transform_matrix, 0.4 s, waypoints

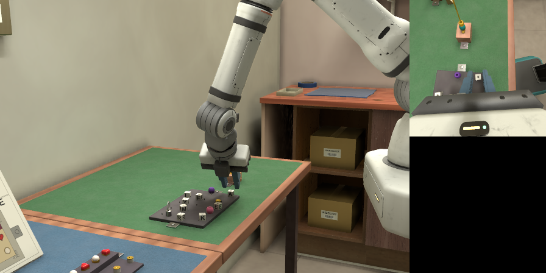R 490 -59 43, -8 -56 -82, -99 14 -1, 21. Base. Camera 357 1130 430, 16 -96 -22, -99 -16 -2
matrix: -0.121 -0.990 -0.075 0.490 -0.815 0.142 -0.562 -0.059 0.567 -0.007 -0.824 0.043; gripper: 0.021
base: 0.000 0.000 0.000

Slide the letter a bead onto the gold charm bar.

matrix: -0.126 -0.988 -0.089 0.490 -0.812 0.155 -0.563 -0.060 0.570 0.001 -0.822 0.028
